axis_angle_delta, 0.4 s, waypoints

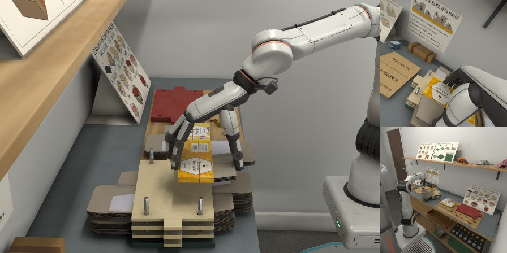R 581 300 170, 3 13 -99, 100 1 3, 127, tips 22 -8 177, 29 140 178, 6 140 178, -18 140 173, -39 137 151. Base. Camera 622 1372 759, 0 -91 -42, -100 0 1

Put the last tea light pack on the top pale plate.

position: 0.1 0.0 -4.0; rotation: -0.98 0.12 0.12 0.1; gripper: 11.2; thumb: 0.0 1.6 0.3; index: 0.0 -1.0 0.2; middle: 0.0 -0.4 0.0; ring: 0.0 -0.3 0.0; little: 0.0 0.0 0.0
base: 0.0 0.0 0.0
